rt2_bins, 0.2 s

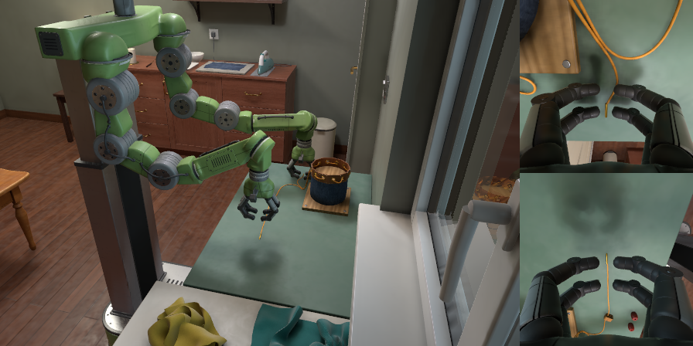R 497 -148 899, 0 0 -100, -100 -6 0, 17, tips 19 -16 130, 18 17 130, -18 16 130, -18 -16 130. L 569 294 811, 0 0 -100, -100 1 0, 17, tips 18 17 131, 18 -16 131, -18 -17 131, -18 16 131. Base. Camera 758 -1137 1638, -22 84 -49, 97 25 0

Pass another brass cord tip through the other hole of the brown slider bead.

0 128 128 128 128 128 128 221 128 128 128 128 128 128 128 128 128 128 128 128 128 128 121 128 128 128 221 128 128 128 128 128 128 128 128 128 128 128 128 128 128 128
